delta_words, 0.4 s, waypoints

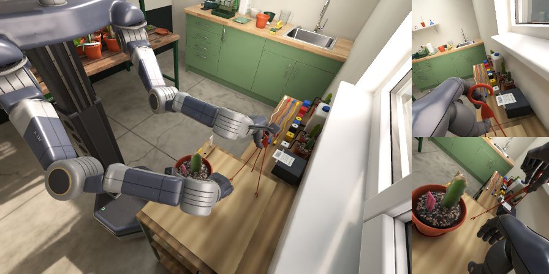R 68 585 284, 1 100 0, 56 0 83, 48, tips 15 15 124, 21 78 125, 4 79 125, -12 79 122, -28 81 110. L 240 477 442, 46 89 -1, -42 21 -88, 27, tips 15 -25 124, 24 -68 125, 7 -66 125, -10 -41 66, -21 -39 59. Base. Camera 769, 6 73 68, 100 -9 0

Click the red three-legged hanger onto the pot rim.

R right 0 close 1t500500500i500501500m500501500r500500500l500500500 L right 7 down 6 near 3 tipaway 0 close 12t499494500i500507500m500508500r500500500l501500500 B500500500
